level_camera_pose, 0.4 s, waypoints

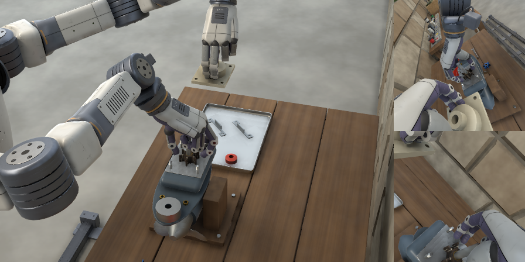R -36 786 930, 0 100 0, 100 0 -6, 44, tips 15 17 124, 24 76 125, 7 77 125, -10 40 66, -22 39 59. L 19 690 1107, 0 100 0, 16 0 99, 51, tips 15 -13 124, 24 -78 125, 6 -79 125, -10 -43 56, -22 -42 51. Base. Camera 1012, -2 62 78, 100 3 0
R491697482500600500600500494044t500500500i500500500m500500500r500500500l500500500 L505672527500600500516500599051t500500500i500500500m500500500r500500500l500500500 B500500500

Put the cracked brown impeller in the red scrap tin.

R491699482500600500600500494045t501500500i500501500m499501500r500500499 L505672527500600500515500599037t500488499i500506500m500505499r500501500
